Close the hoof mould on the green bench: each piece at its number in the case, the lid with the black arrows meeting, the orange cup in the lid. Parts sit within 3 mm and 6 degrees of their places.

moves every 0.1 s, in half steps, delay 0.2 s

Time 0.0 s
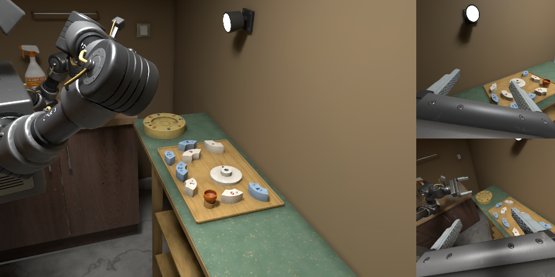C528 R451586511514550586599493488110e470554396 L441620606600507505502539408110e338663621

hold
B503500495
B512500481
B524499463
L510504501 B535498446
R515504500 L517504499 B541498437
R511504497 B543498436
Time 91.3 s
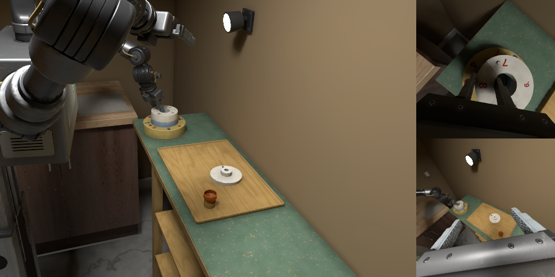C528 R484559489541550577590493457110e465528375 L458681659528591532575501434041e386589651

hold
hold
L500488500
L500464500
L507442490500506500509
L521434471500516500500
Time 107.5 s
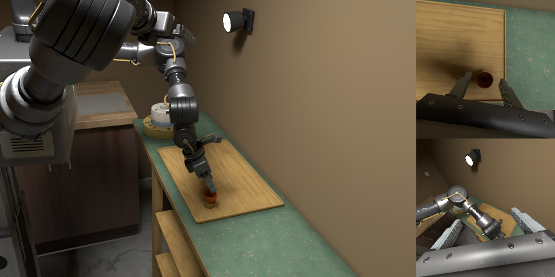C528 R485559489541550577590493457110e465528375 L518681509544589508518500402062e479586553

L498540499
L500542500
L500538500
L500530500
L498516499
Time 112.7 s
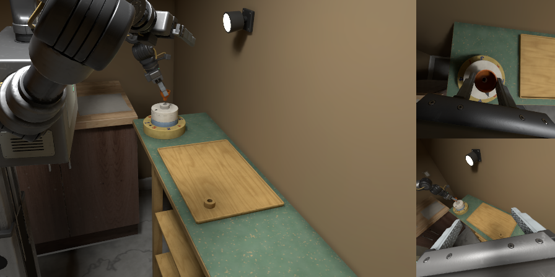C528 R485559489541550577590493457110e465528375 L467658652544589510522500402045e376584650

L498500499
L500502500
L500514500
L501524498
L499526498498500499500
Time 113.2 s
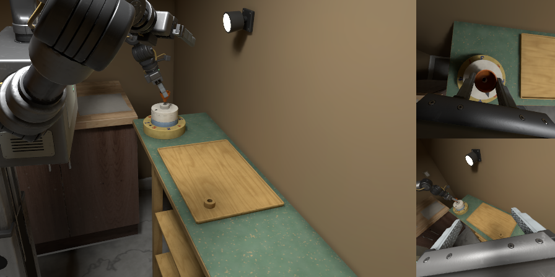C528 R484559489541550577590493457110e465528375 L467658652544589510522500402045e377584650

L498522499
L498520499
L500518500
L500510500
hold
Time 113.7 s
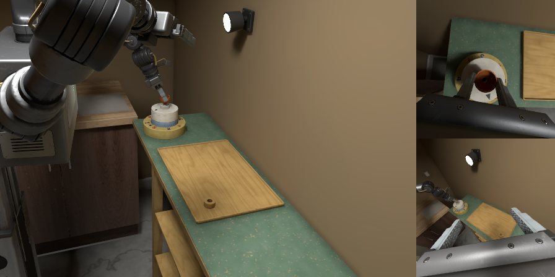C528 R484559489541550577590493457110e465528375 L466665652544589509522499402045e377585650

hold
hold
L500500500500500500520
hold
hold
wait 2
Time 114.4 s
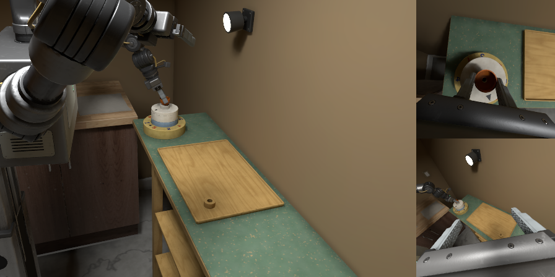C528 R484559489541550577590493457110e465528375 L466666652544589509522499402053e377585650

hold
L500486500
L500462500
L491440487
L475428467
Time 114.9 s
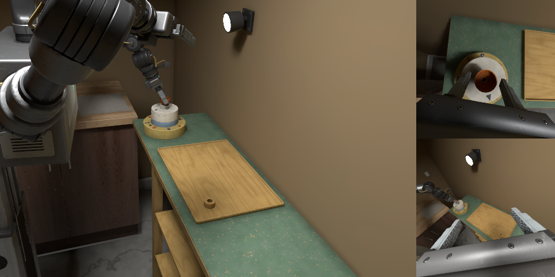C528 R485559489541550577590493457110e465528375 L467664652544589509522499402065e377585650

L456432447
L441450432
L443470432
L456484447
L475492467
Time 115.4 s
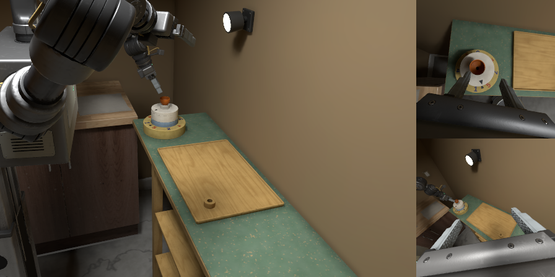C528 R484559489541550577590493457110e465528375 L457648640545589509522499402065e367587649

L488498486
hold
hold
hold
L501500498
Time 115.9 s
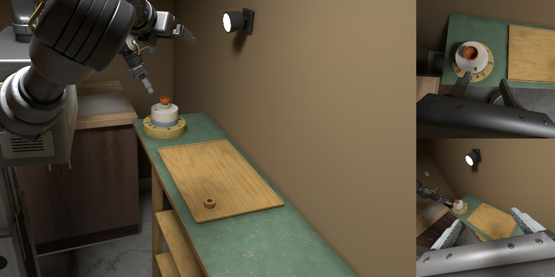C528 R485559489541550577590493457110e465528375 L452647635544589509522499402065e365588649

hold
hold
hold
hold
hold
hold
